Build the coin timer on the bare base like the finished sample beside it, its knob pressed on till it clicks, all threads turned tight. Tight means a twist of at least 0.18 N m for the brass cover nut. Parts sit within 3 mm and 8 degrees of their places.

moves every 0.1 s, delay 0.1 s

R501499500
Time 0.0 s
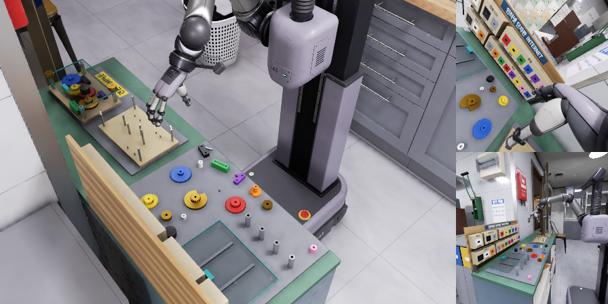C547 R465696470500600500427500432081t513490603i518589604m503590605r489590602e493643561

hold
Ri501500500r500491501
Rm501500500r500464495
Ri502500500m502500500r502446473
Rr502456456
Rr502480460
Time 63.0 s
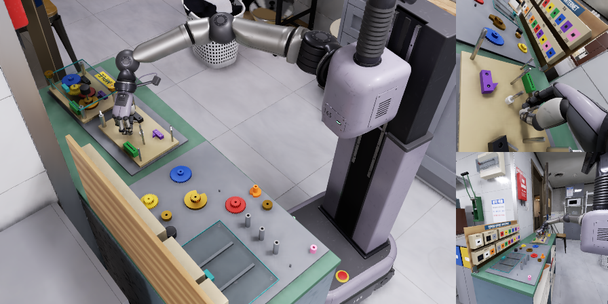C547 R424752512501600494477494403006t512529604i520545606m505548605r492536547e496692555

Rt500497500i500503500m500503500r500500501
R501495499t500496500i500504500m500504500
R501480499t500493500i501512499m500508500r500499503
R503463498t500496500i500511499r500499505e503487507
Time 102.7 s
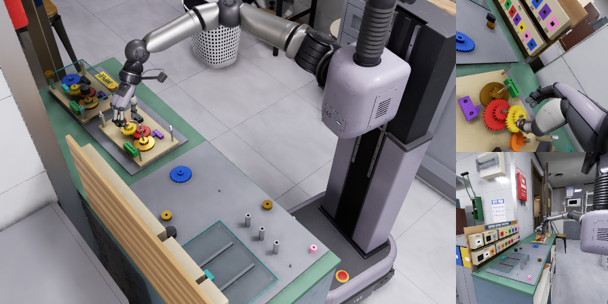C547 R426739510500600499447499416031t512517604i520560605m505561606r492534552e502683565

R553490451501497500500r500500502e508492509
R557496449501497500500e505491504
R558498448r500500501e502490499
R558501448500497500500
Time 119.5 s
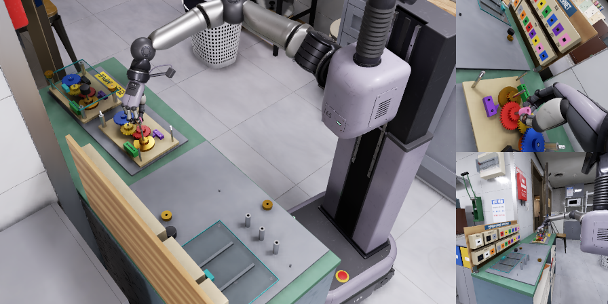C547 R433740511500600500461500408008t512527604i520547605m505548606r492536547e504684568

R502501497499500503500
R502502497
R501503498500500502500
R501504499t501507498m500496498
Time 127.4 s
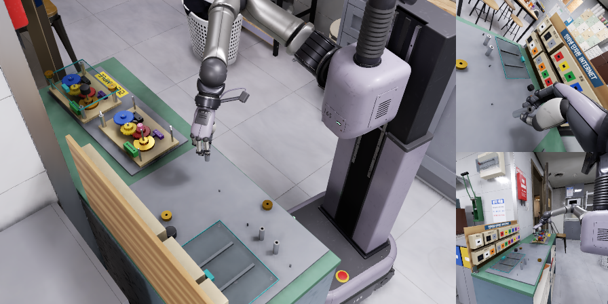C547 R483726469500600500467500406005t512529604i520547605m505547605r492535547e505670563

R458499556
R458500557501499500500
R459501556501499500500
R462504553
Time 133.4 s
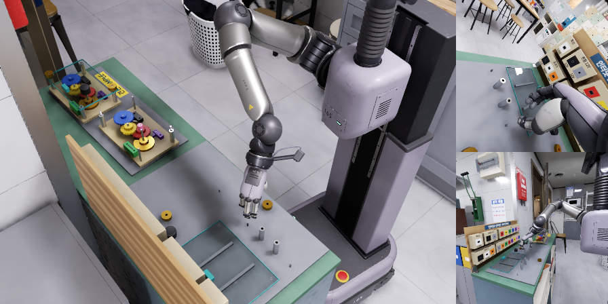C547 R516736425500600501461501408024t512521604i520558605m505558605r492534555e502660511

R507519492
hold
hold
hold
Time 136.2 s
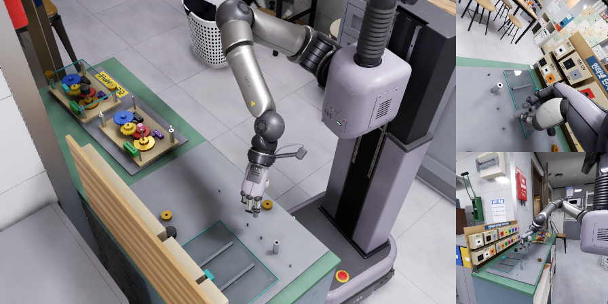C547 R514731427500600500460500408005t512529604i520546605m505547605r492534549e503658513

R458490554500502500500r500501498e493507567
R456496556501502500500e496512566
R455499557501502500500e499518567
R455499557501503500500e503521566
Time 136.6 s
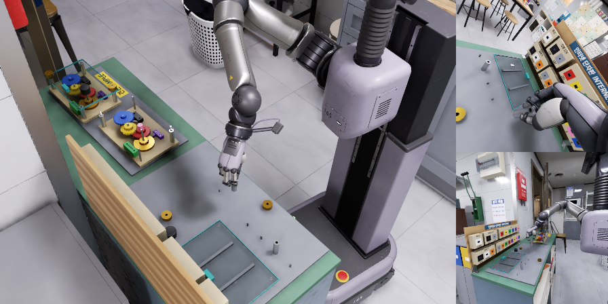C547 R500727444500600500458500409005t512529604i520547606m505547605r492535547e501658534

R455500557r500501500
R455500557500503500500
R455500557
R455500557500502500500
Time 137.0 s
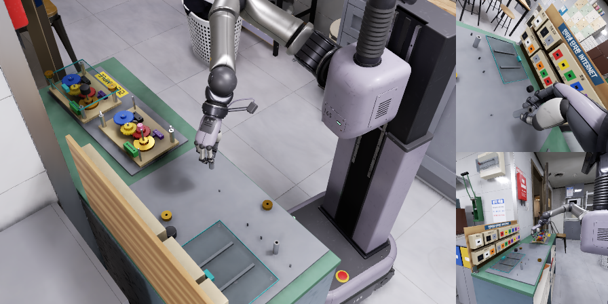C547 R486727463500600500455500411005t512529604i520547606m505547605r492535547e502666554

R455500557501502500500
R455500557501502500500
R455499557501502501500
R455500557500502501500
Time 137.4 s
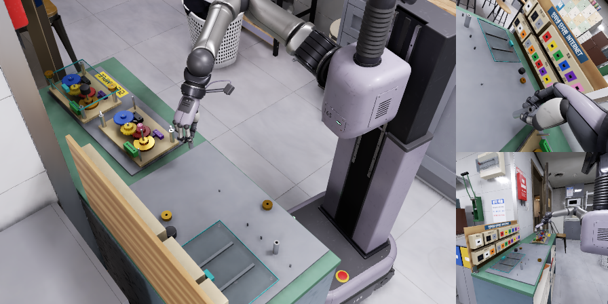C547 R471727481500600500453500412005t512529604i520547606m505547605r492536547e508675570

R455500557500502500500
R455500557501503500500
R455499557
R454499557501503500500
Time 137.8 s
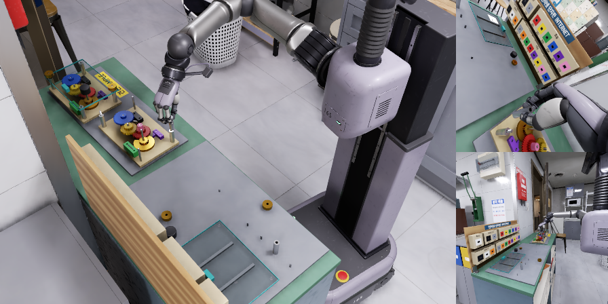C547 R457727499500600500451500413005t512529604i520547606m505547605r492536547e512684578

R454499557
R454500557500502500500m500496499
R455500557500502501500
R455499557500503501500e492496492
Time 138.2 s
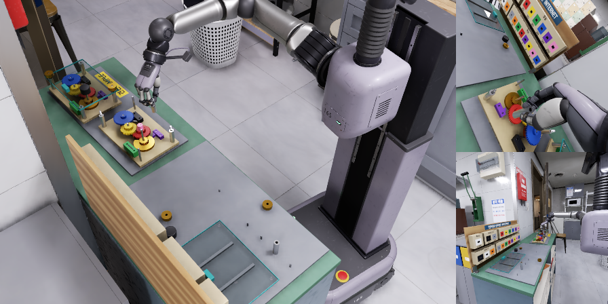C547 R442727518501600500449500414005t512529604i520547606m505547605r492536547e514686580

R456500556e487496487
R460507550501502501500e486495484
R466514542501502501500
R477515528
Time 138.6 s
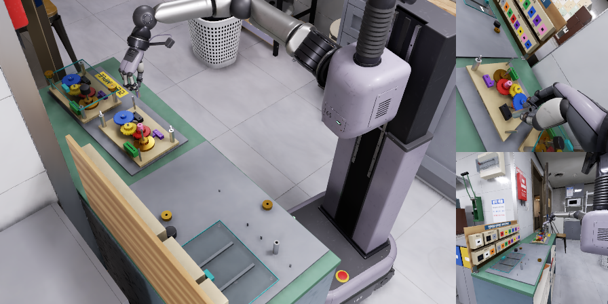C547 R429728535501600500447500416005t512529604i520547606m505547605r492536547e511685576

R488510515
R496505505
hold
hold
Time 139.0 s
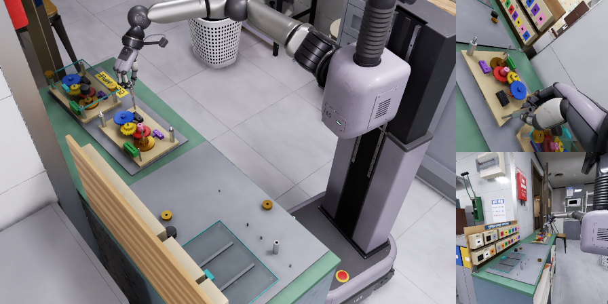C547 R424732541500600500446500416005t512529604i520547606m505547605r492536547e508685573

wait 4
R501499499
hold
hold
R502500499498500503500
R502501498496500505500
R502502499496500505500
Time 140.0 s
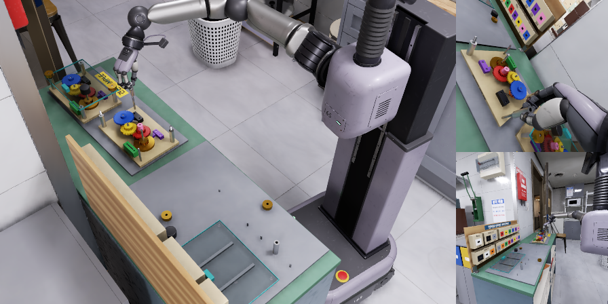C547 R424732541499600500446500416005t512529604i520547606m505547605r492536547e508685573

R501502499
R501503499499500502500
R501504499
R501508499
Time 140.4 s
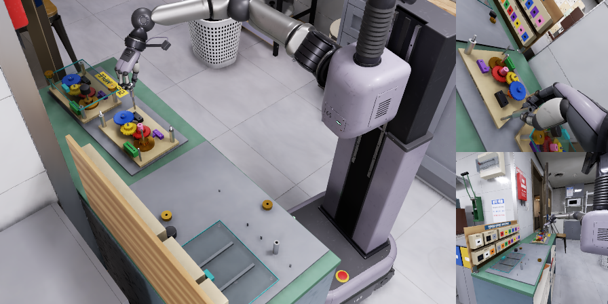C547 R424733540495600497446494416005t512529604i520547606m505547605r492536547e510687576

R501513499t500510497i499493497
R501516499
R501518499
R501518500
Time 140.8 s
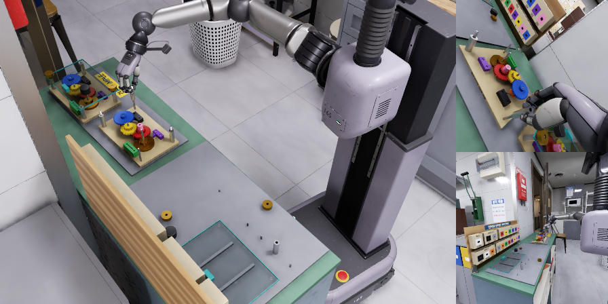C547 R424737540494600497446494416005t511529604i520546605m505547605r492536547e510687576

R501519500
R501519500
R501518499
R501513499
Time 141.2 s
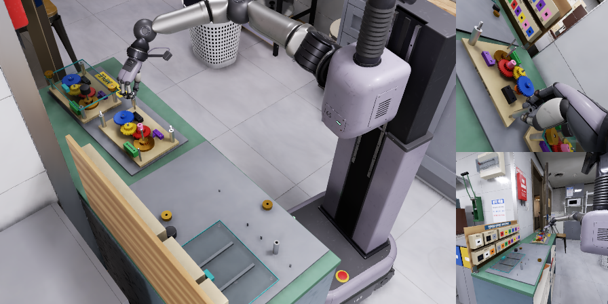C547 R424743540494600497446494416005t511529604i520545605m505547605r492536547e509689575

R501509499t503510497i498495498m500495497
hold
hold
hold
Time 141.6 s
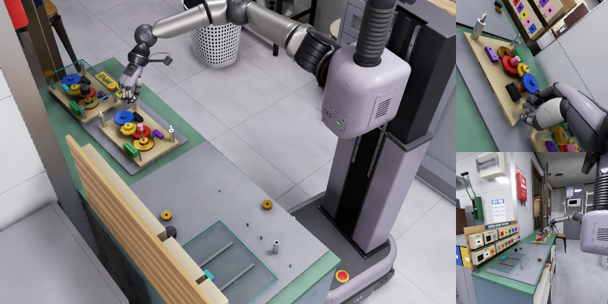C547 R424747540494600497446494416005t512529604i520546605m505547605r492536547e509689575

hold
R501498499t501508498i499495499m500497499
Rt500503499i500498499m500499499
Rt500499500i500501500m500501500
R501498499t500498500i500502500m500502500
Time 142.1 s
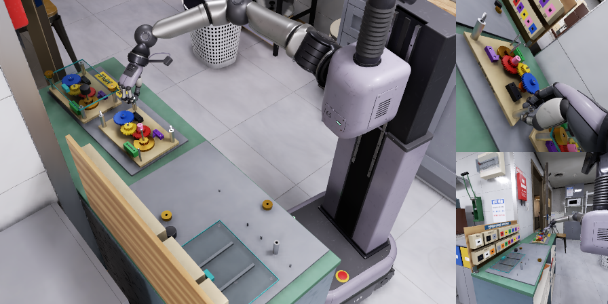C547 R424747540494600497446494416006t512528604i520546606m505547605r492536547e509689575

Rt500497500i500504500m500503500
R501494499t500496500i500504500m500504500
R502479498t501493500i500509500m500509500r500499504
R506464494t501496500i500508500
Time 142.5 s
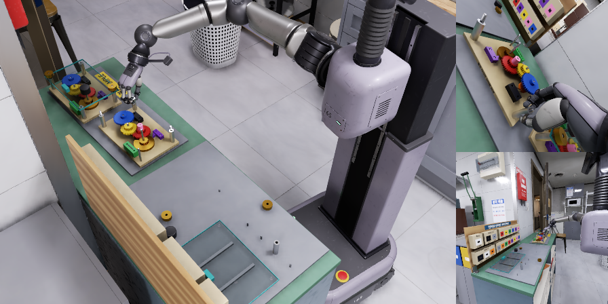C547 R424746540494600497446494416013t511525604i520550605m505551605r492536547e509689575

R516461481m500505500r500499505
R528469466501501499500r500499505
R538481454
R544491447501501499500
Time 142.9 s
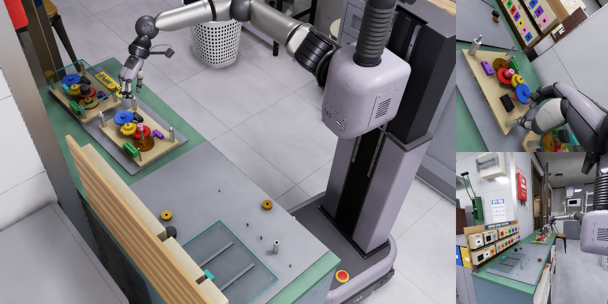C547 R429736534495600497445495416024t512521604i520558605m505558605r492534554e513688579

R546495444501501499500
R547498442
R547499442500501498500
R548499442500501498500
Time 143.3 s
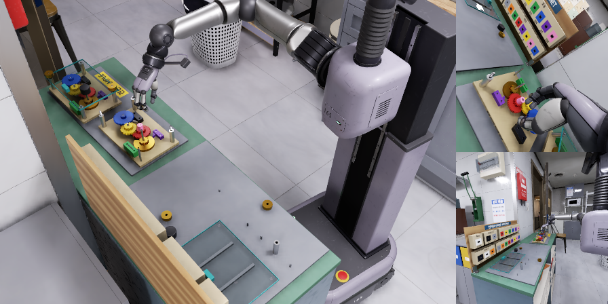C547 R441734519496600498445496417024t512521604i520558605m505558605r492534555e515690581

R548499442500501498500
R548499442e489487488
R548500442500501499500e486483484
R548500442500501499500e483478478
